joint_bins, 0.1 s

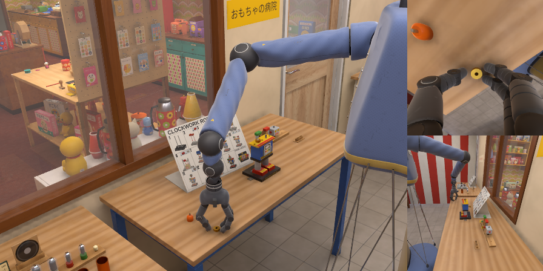R joints 84 -9 -121 86 -60 -5 -22, 594 254 23, 0 0 -100, -89 -46 0, 34, tips 0 -28 176, 15 28 178, -15 27 178. Torso joints 891. Base. Camera 20 1373 1000, 43 -80 -42, -89 -46 -5

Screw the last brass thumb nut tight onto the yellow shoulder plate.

128 128 128 128 128 128 128 49 128 131 128 128 127 128 128 125 128 128 128 128 128
